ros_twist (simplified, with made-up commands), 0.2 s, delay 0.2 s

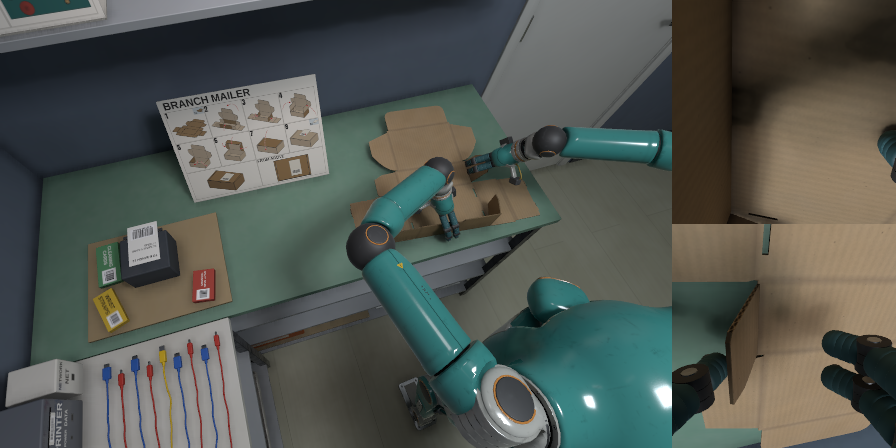R 583 -135 81, 43 22 -88, -8 98 21, 54, tips 0 -41 145, 12 30 146, -12 30 147. L 476 18 26, -10 -28 -95, 99 0 -11, 112, tips 0 66 145, 12 -64 146, -12 -64 147. Base. Camera 93 478 959, 43 -15 -89, -30 -95 1

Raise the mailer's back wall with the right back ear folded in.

right_twist: {linear: {x: 0.070, y: -0.082, z: 0.013}, angular: {x: 1.30, y: 0.80, z: -0.95}}
right_gripper: {position: 0.054}
right_thumb: {thumb_x: 0.000, thumb_y: 0.000, thumb_z: 0.000}
right_index: {index_x: 0.000, index_y: 0.000, index_z: 0.000}
right_middle: {middle_x: 0.000, middle_y: 0.000, middle_z: 0.000}
left_twist: {linear: {x: 0.000, y: 0.000, z: 0.000}, angular: {x: 0.00, y: 0.00, z: 0.00}}
left_gripper: {position: 0.111}
left_thumb: {thumb_x: 0.000, thumb_y: 0.000, thumb_z: 0.000}
left_index: {index_x: 0.000, index_y: 0.000, index_z: 0.000}
left_middle: {middle_x: 0.000, middle_y: 0.000, middle_z: 0.000}
cmd_vel: {linear: {x: 0.000, y: 0.000}, angular: {z: 0.00}}
